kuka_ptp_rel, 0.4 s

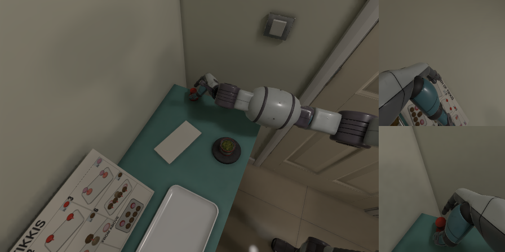R joints 36 27 -20 77 -11 -65 115, 864 -439 50, 67 10 -74, 15 -99 0, 36, tips 21 19 153, 22 97 155, 9 54 93. L joints -4 56 -2 102 38 16 103, 641 442 250, 60 -79 10, -78 -61 -14, 119, tips 21 13 152, 30 -130 154, 6 -130 154. Torso joints 568. Base. Camera 578 120 767, 26 -44 -86, -89 -45 -4

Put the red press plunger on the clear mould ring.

R: PTP_REL {A1 0.25, A2 0.47, A3 -0.88, A4 -0.23, A5 0.45, A6 -0.02, A7 0.62}
R: GRIP(26.8)
R: SET_thumb({thumb_x -0.1, thumb_y 5.3, thumb_z -0.3})
R: SET_index({index_x 1.1, index_y -7.1, index_z 0.0})
L: PTP_REL {A1 -0.01, A2 -0.02, A3 -0.10, A4 -0.08, A5 -0.02, A6 0.02, A7 0.00}
